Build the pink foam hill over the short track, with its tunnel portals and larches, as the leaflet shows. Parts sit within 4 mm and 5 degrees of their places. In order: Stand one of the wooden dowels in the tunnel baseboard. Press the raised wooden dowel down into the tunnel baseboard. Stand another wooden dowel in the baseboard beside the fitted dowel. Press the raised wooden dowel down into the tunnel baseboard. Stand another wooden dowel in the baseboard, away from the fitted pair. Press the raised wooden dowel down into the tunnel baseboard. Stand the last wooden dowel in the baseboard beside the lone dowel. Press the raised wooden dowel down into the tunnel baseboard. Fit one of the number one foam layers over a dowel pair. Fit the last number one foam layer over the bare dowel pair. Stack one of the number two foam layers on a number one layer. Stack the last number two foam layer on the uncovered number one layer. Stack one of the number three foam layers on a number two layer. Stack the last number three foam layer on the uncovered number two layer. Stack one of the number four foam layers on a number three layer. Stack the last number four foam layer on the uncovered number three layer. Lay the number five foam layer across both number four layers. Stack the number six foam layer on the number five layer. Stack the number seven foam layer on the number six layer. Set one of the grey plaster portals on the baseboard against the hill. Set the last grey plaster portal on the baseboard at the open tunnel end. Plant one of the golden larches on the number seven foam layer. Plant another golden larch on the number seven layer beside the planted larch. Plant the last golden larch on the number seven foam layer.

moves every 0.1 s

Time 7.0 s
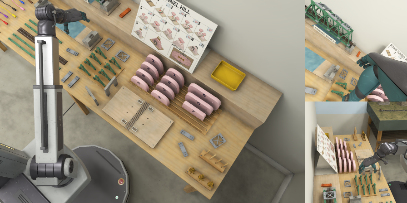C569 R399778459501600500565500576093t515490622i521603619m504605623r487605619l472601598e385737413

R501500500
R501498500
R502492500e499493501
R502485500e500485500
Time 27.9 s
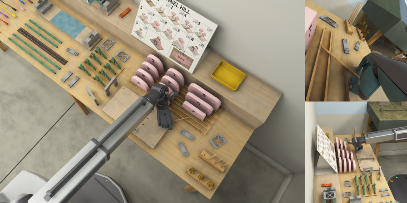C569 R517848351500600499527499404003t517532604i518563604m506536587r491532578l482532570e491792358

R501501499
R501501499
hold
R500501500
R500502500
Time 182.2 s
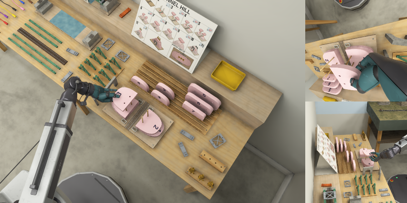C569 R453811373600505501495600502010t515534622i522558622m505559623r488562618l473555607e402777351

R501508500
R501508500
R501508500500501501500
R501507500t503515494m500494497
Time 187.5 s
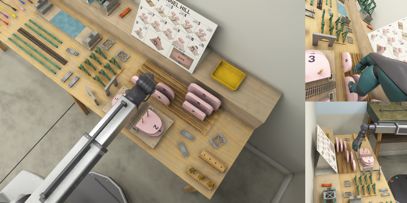C569 R490809386508599488491512599034t515523622i521572623m504572622r488573619l473575608e477756344

R536502508514528517500
R536502507514527517500
R535503507514527518500
R534503507514527518500
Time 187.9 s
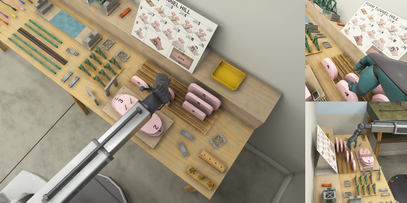C569 R502810389484598508525497597034t515523622i521572623m504572622r488573619l473575608e492762339

R532505506514526517500
R528512505513522515500
R521519504510516511500
R512524502505509506500
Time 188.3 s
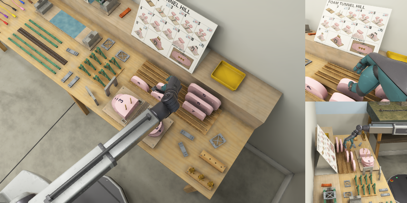C569 R515814393467587536561490579034t515523622i521572623m504572622r488573619l473575608e500773334

R503524501
R500515501
R500505500500500500500
hold
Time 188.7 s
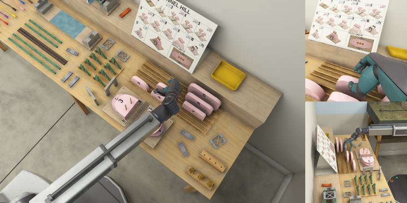C569 R516821394466586538563490577034t515523622i521572623m504572622r488573619l473575608e500779334

hold
R500500500
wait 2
R500510500t500502500i500501501r500498500l500498500
R500520500500501499500t500505500i500498501m500496501r500495500l500495500
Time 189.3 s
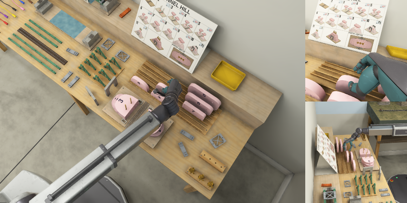C569 R516822394467586538563490577034t515524622i521572623m504572622r488572619l473574608e500780334

R500524500i500496500l500494500
R501522500t500505499i500492499m500496500r500495500l500494500
R501513500t500505500i500491499m500494500r500495500l500494500
R501505500i500494500m500494500r500495500l500495500
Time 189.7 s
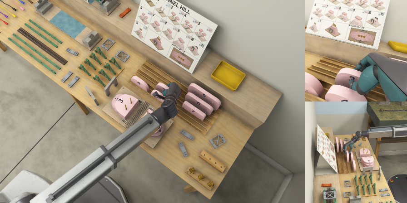C569 R516831394468586539564490576022t515530622i521565623m504567623r488566619l473567608e499787334

Rt500503500m500495500r500495500l500496500
R500500500t499499500i500501500m499494500r500495500l500496500
Rm499494499r500495500l500496500
Rt500504499i500498500m500499500r500499500l500496500
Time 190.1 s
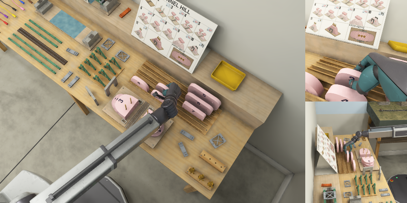C569 R516831394468586539564490576019t515529623i521564623m504561623r488561620l472562608e499787334

Rt501513496i500494499m500500499r500499500
Rt502519494i500491498m501499499r500498499l500499500
Rt502518494i500492498m500496498l501498500
Rt501517494i500491498m500495498r500497499
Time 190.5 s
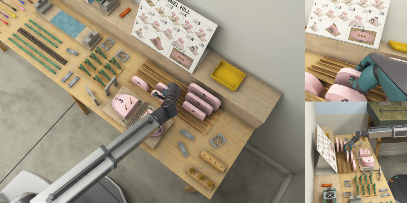C569 R515831394468586539564490577013t516533622i521561622m504561623r487560620l472561608e499788334

Rm500495498l501497500
Rl500497500
Rl500497500
hold
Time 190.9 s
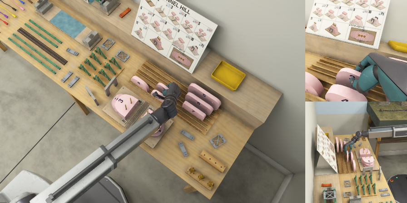C569 R515831394468586539564490576010t516534621i521559622m504559622r487559619l472558608e499788334

R501498500
R501485500
R500470499
R499452498500501502500
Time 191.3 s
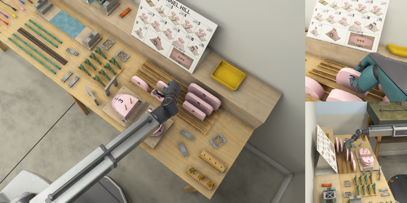C569 R515822394468586539564490576010t516534621i521559622m504559622r487559619l473557608e499782334

R499441496500502504500
R497446487501507513500
R495460478501512522500
R494475473501514527500
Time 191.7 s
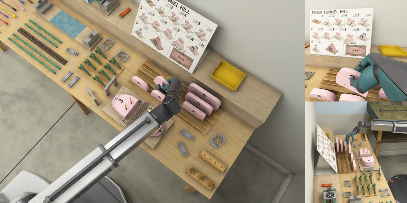C569 R513801387454577544574505567010t516534621i521559622m504559622r487558619l473557608e499764329

R493485471501515528500
R492491471500516529500
R492491470499517530500
R492491470499517529500
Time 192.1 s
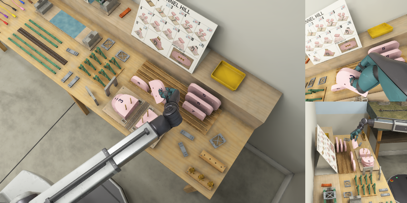C569 R509796375439554558579539547010t516534621i521559622m504559622r487558619l473557608e499761317

R491491470499516529500
R491491470498516529500
R491491470497516529500
R490491470496516529500
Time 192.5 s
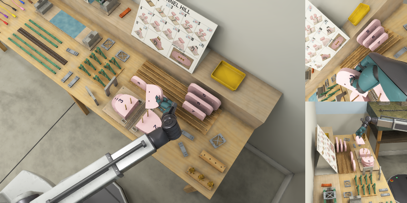C569 R505791362438529573565571527010t516534621i521559622m504559622r487558619l473557608e497759304

R489491470496516529500
R490491469495516529500
R489491469495516529500
R489493470494516528500
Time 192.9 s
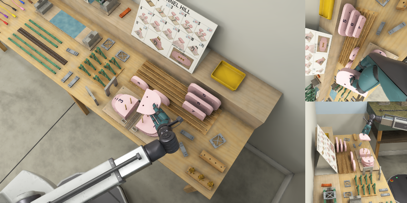C569 R500786349450510586533594508010t516534621i521559622m504559622r487558619l473557608e493757292

R489499472494514526500
R493517479495510519500t500514495i499493498m500498500r500499500l499500500
R497534488497506512500
R499539496499503506500
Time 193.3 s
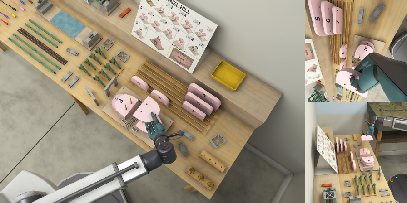C569 R498795342460504592509600499010t516535621i520560622m504559623r487558619l472557608e490762284

R500537499
R501533500i500491498r500498499l501500500
R501527500
R501516501
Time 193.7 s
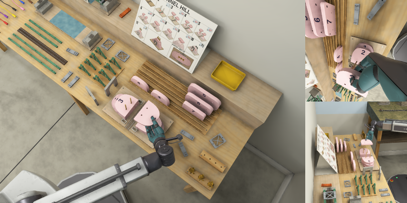C569 R498807342460504592509600500010t516534622i521559622m504559623r487558619l472558608e490774283

hold
hold
hold
hold
R501503501499501500500
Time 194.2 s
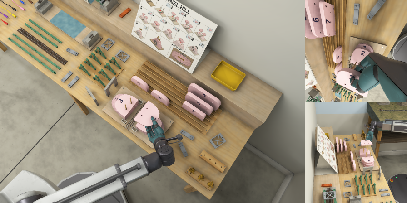C569 R498808342460504592509600499010t516534622i521559622m504559623r487558619l473558608e490775283

R501506501498502500500
R501508501498502500500
R501507501
R501506501
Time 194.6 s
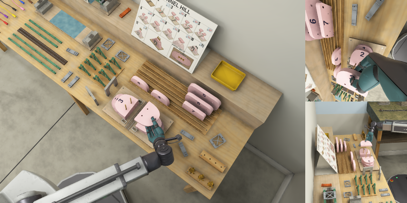C569 R498810342462506592509600497010t516534622i521559622m504559623r487558619l473558608e489777284

R501505501t499513495i500493498m501498499
R500507500
R500508500
R501508500
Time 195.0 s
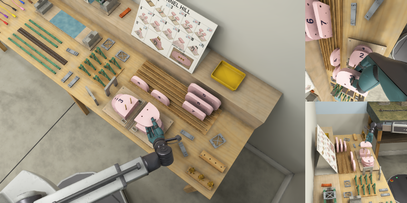C569 R498814342462506592509600497010t515534622i521559622m505559623r487558619l473558608e489779284

R501508500
R501507500
R500505501500499500500
hold
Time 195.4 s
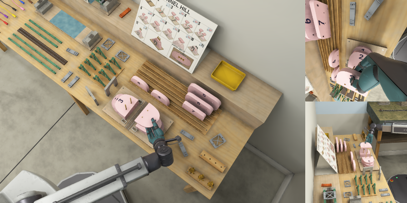C569 R498816342462506592509600497010t515534622i521559622m505559623r487558619l473558608e490781284

hold
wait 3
R501500500t500507498i500496499m500499500r500499500
R501499500t501500500i499500500m499500500r500499500
Rt500499500i500501500m500501500r500501500l500501500
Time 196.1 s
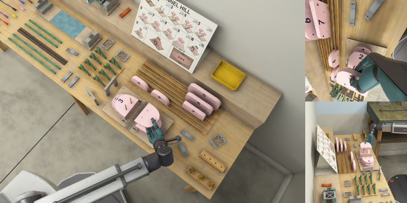C569 R498816342462506592509600497012t516532622i520560622m504559623r487558619l473557608e490781284

R500498500
Rt500500499i500501500m501502500r500502500l500502500
Ri500501500r500502500l500502500
R501503501t500497500i500505501m500505500r500505500l500504500
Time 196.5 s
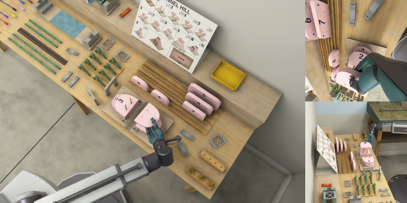C569 R498816342462506592509600497016t516531622i521562623m505562623r487561619l473560608e490781284

R501508501t499492500i500510500m500508500r500509500l500508500
R501520501t499490500i500511500m499510500r500511500l500514500
R501528500499500500500t500494500i500507500l500511500
R500521501493500498500t500498500i500502499
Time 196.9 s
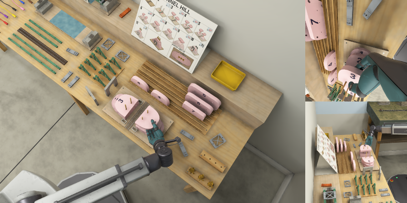C569 R498824342462507592509599496035t515522622i521572624m504571623r487572619l473573608e490787284

R499509502487500495500l500502500
R499503503483500493500
R500503503482501493500
R501503500482501493500m500501500
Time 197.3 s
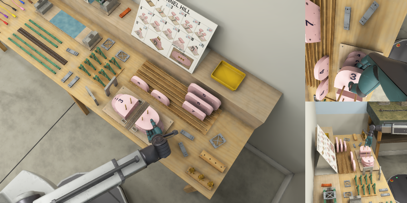C569 R498827343464533587519594472035t515523622i521572623m504572623r487572619l473574608e487781291

R502503498483500493500
R503502494484500493500
R505501489485500494500
R506500485490500497500
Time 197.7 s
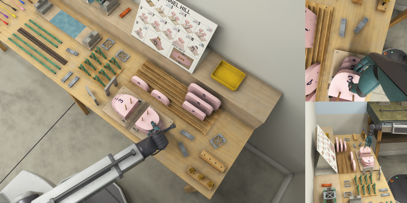C569 R499828338468555577528583452035t515523622i521572623m504572623r487572619l473574608e484775297

R508500484
R505500489
R502500496500500500500
hold
hold
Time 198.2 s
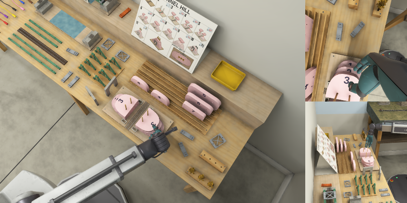C569 R501828335468556576528582451035t515523622i521572623m504572623r487572619l473574608e485774295

hold
hold
R503488503
R505473506
R506458510500499499500
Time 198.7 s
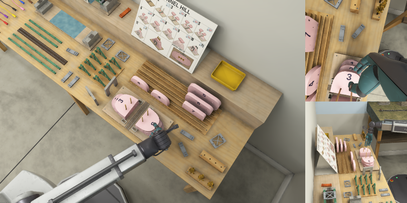C569 R502821336468557576528582450035t515523622i521572623m504572623r487572619l473574608e486770296

R507448514499498498500
R504448523497492494500
R499458533495485489500
R493480538492479485500
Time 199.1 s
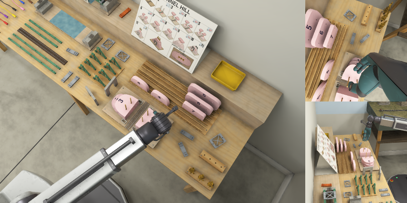C569 R503803345465563569541577451035t515523622i521572623m504572623r487572619l473574608e486752306

R488501540490475482500
R486510540490474481500
R485511539490473481500
R485511537489473482500
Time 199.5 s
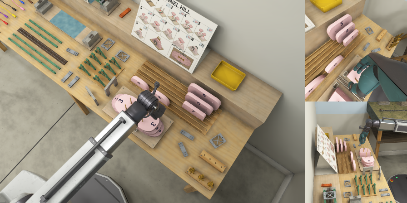C569 R496806362464584540580550467035t515523622i521572623m504572623r487572619l473574608e476752327

R485512537489473482500
R486511536489473482500
R486511535488472483500
R485511535488472483500
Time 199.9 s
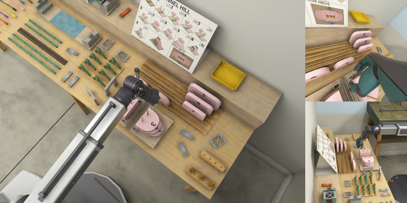C569 R490811376477597511597523498035t515523622i521572623m504572623r487572619l473574608e464756345

R485511535488473483500
R485511533488473483500
R485512532488473483500
R484511532488473483500
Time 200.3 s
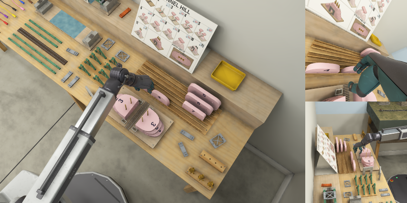C569 R484816390503599488593501536035t515523622i521572623m504572623r487572619l473574608e450763359

R484512532487473483500
R485511531487474483500
R485512530487474483500
R485512529487475483500
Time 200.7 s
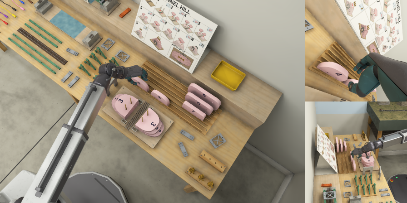C569 R478821403536590476571491570035t515523622i521572623m504572623r487572619l473574608e437772369

R487512526488477484500
R491514518492484489500
R496517508496491495500
R499512503
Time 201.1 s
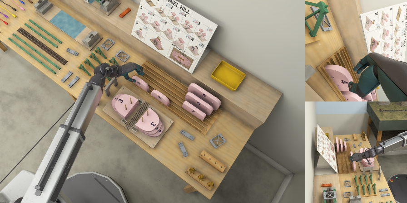C569 R475827410553581476553491584035t515523622i521572623m504572623r487572619l473574608e430781373

hold
hold
hold
R501499499500500500500
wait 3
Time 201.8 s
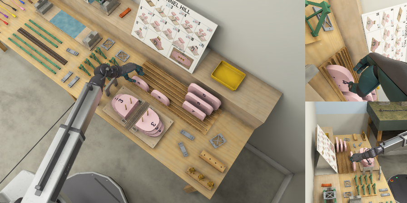C569 R475827410553581476553490584035t515523622i521572623m504572623r487572619l473574608e430782373

R502510499t500503500i500499500m500496500r500497500l500498500
R503520498500500499500t500505500i500497500m500495500r500496500l500496500
R503524498m500495500r500496500
R502522499t500504500i500497500m500495500r500496500l500495500
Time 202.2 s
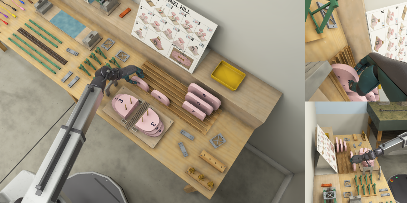C569 R475834409554581476553490584027t515527622i521570623m504568623r487569619l473570608e430789373

R501513500t500504500i500497500m500495500r500496500l500495500
Rt500504500m500495500r500496500l500495500
Rt500504500i500497500m500495500r500496500l500495500
Rt500504500i500497500m500495500r500496500l500495500
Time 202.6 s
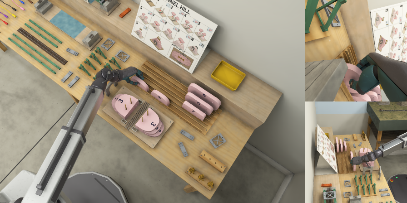C569 R475837409554581476553490584020t515530622i521567623m504563623r487564619l473565608e430792373

Rt500499500m500500499r500496500l500495500
Ri500497500m500501499r500496500l500495500
Ri500497500r501495500l500494500
Ri500497500r501501500l500494499
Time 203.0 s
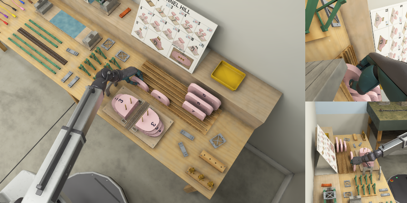C569 R475837409554581476553490584020t515529622i521563623m504563623r487560619l473558608e430791373

Ri500496499
Rr500502500
Rt500503499i500501500l499502500
Rt501509498i500499500m500499500r500499500l500506501
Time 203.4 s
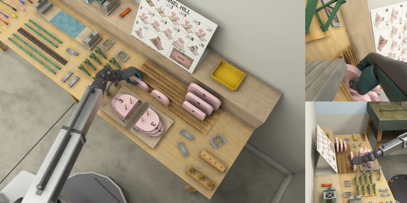C569 R475837409554581476553490584019t515528622i521561622m504563623r488562619l473554607e430791373

Rt501515495i500495499m500497499r500498499
Rt501517495i500490498m500496499r500497499
Rt501515495
Ri500489497m500496499l500499500
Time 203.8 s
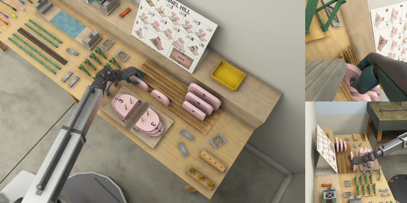C569 R475837409554581476553490584013t515533621i521561622m504561622r488561619l473560608e430791373

Rt501515495m500496499l500498500
Ri499490497m500496499l500497500
hold
hold
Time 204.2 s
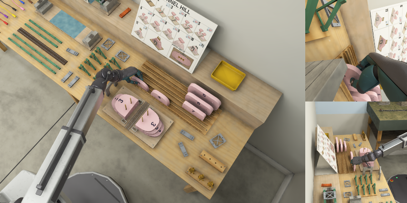C569 R475837409554581476553490584010t515534621i521559622m504560622r488560619l473557608e430791373

R501486500
R500472499499500500500
R498462495493497498500
R495458491486492496500
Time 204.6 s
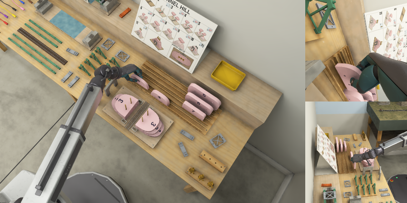C569 R475827409555579473551493585010t515534621i520559622m504559622r488560619l473557607e430783373

R493467486480489494500
R491478483476487493500
R490485482473485493500
R489485481472485493500
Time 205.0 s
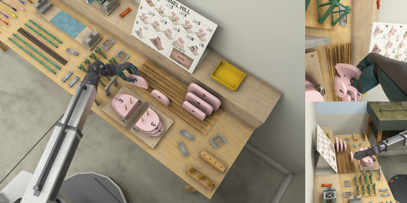C569 R471815401569562461535519592010t515534621i520559622m504559622r488559619l473557607e425773371

R490485481473485493500
R490486481473484494500
R490486481472485495500
R490486480472485496500
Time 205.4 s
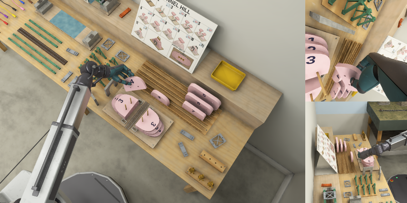C569 R467808393583538459518552583010t515534621i520559622m504559622r488559619l473557607e418770367

R491485480473485496500
R491485479472484497500
R491485479472484498500
R491485479472484498500
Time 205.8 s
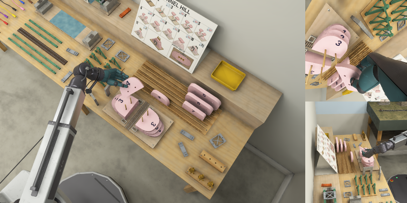C569 R463801385593518469504581558010t515534621i520559622m504559622r488559619l473557607e413766362

R491485479472484498500
R491484478472484499500
R491484478473485500500
R492486479474485500500
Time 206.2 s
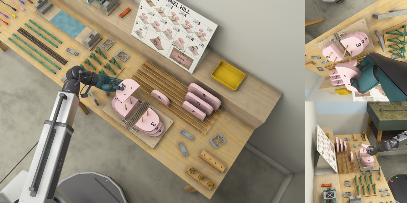C569 R459794376599507487496598521010t515534621i520559622m504559622r488559619l473557607e408762355

R493497481476486500500
R495510485480489501500
R498522491488494501500
R500530497
